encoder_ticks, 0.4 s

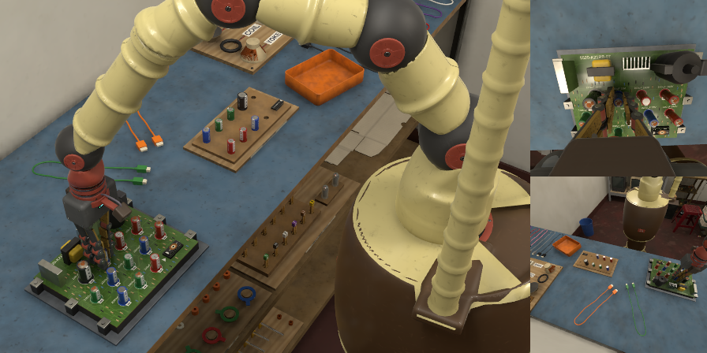R joints -21 37 27 81 0 34 28, 618 225 815, 0 -1 -100, -12 -99 1, 16. Torso joints 245. Camera -86 982 1961, 31 -66 -69, -90 -44 1
1809,2472,2360,2966,2044,2440,2371,16,245

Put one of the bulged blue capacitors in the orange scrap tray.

1810,2422,2346,2988,2041,2483,2371,0,245
